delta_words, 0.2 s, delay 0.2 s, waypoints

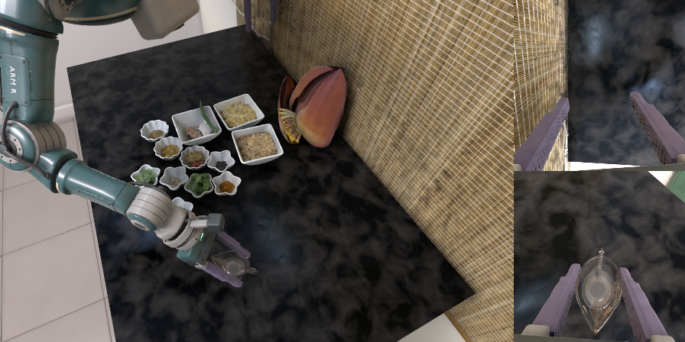R -32 625 213, 62 77 -16, -25 0 -97, 50. L 14 499 925, 1 100 -1, -82 0 -57, 80. Camera 664, 0 81 59, 100 0 0

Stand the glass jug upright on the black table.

R up 1 open 30 L right 0
